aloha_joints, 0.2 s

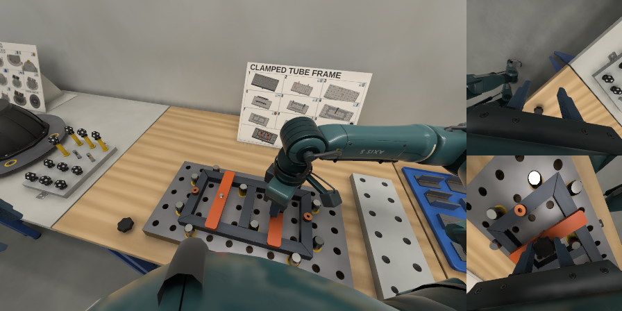R joints 73 53 -82 134 -101 93 -142, 315 -171 945, 0 0 -100, -67 74 0, 38. L joints 75 89 -73 121 -90 91 129, 342 394 993, 1 0 -100, 99 12 1, 54. Torso joints 419. Base. Head -11 45. Camera 109 -16 1349, 69 -14 -71, -20 -98 0
[1.303, 1.547, -1.272, 2.118, -1.567, 1.594, 2.258, 0.49, 1.281, 0.923, -1.424, 2.347, -1.758, 1.627, -2.476, 0.35, 0.419, 0.000, 0.000, 0.000, -0.196, 0.786]

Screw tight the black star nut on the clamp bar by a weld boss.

[1.303, 1.547, -1.272, 2.119, -1.567, 1.594, 2.259, 0.49, 1.275, 0.923, -1.417, 2.348, -1.759, 1.635, -2.367, 0.01, 0.419, 0.000, 0.000, 0.000, -0.199, 0.786]
